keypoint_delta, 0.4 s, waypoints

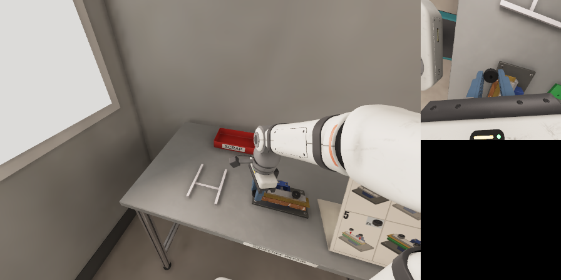R 154 480 342, 0 100 -1, -9 1 100, 27. Camera 590, 0 60 80, 100 0 0

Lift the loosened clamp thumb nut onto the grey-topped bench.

R479539487465500519531500483
